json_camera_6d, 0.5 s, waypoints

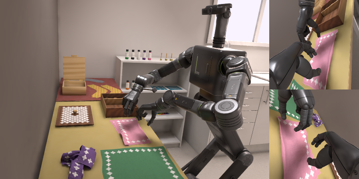R -33 141 1295, -26 96 12, -37 2 -93, 44, tips 15 17 124, 24 76 125, 6 76 125, -10 40 66, -21 39 59. L 54 174 1210, -31 90 31, 76 43 -49, 44, tips 15 -17 124, 23 -76 125, 6 -77 125, -10 -41 65, -21 -39 60. Base. Camera 587, 7 -96 -28
{"right": {"position": [-0.033, 0.141, 1.295], "rotation": [0.889, 0.291, -0.353, -0.374, 0.018, -0.927], "gripper": 0.044, "thumb": [0.015, 0.017, 0.124], "index": [0.024, 0.076, 0.125], "middle": [0.006, 0.076, 0.125], "ring": [-0.010, 0.040, 0.066], "little": [-0.021, 0.039, 0.059]}, "left": {"position": [0.054, 0.174, 1.210], "rotation": [0.569, -0.081, 0.819, 0.761, 0.429, -0.486], "gripper": 0.044, "thumb": [0.015, -0.017, 0.124], "index": [0.023, -0.076, 0.125], "middle": [0.006, -0.077, 0.125], "ring": [-0.010, -0.041, 0.065], "little": [-0.021, -0.039, 0.060]}, "base": [0.000, 0.000, 0.000]}

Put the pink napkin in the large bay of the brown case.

{"right": {"position": [-0.070, 0.166, 1.239], "rotation": [0.979, 0.030, 0.204, 0.187, 0.277, -0.942], "gripper": 0.044, "thumb": [0.015, 0.017, 0.124], "index": [0.024, 0.076, 0.125], "middle": [0.006, 0.076, 0.125], "ring": [-0.010, 0.040, 0.066], "little": [-0.021, 0.039, 0.060]}, "left": {"position": [0.033, 0.170, 1.255], "rotation": [0.944, -0.007, 0.330, 0.317, 0.297, -0.901], "gripper": 0.044, "thumb": [0.015, -0.017, 0.124], "index": [0.023, -0.077, 0.125], "middle": [0.006, -0.077, 0.125], "ring": [-0.010, -0.041, 0.065], "little": [-0.021, -0.040, 0.060]}, "base": [0.000, 0.000, 0.000]}
